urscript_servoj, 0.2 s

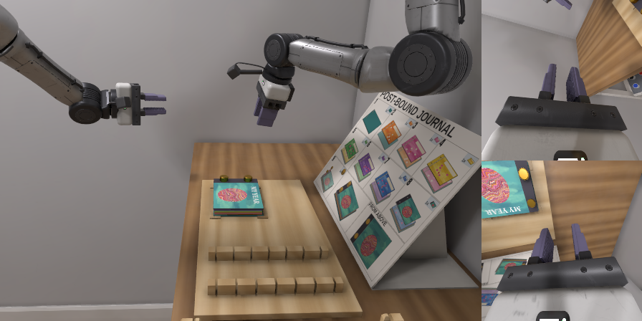R joints -18 8 -35 113 -2 -76 118, 251 -45 186, 23 20 -95, 96 9 25, 34. L joints -1 49 -54 83 -14 52 128, 282 211 205, 26 -96 -6, -9 4 -99, 21. Torso joints 748. Base. Camera -688 86 452, 92 -8 -38, -7 -100 3
servoj([-0.3199, 0.1469, -0.6114, 1.9726, -0.0331, -1.3197, 2.0677]) # right
rq_move(163) # right
servoj([-0.0142, 0.8473, -0.9479, 1.4556, -0.2410, 0.8992, 2.2397]) # left
rq_move(198) # left
set_torso([0.748])
set_base([0.000, 0.000, 0.0000])

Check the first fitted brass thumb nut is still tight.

halt
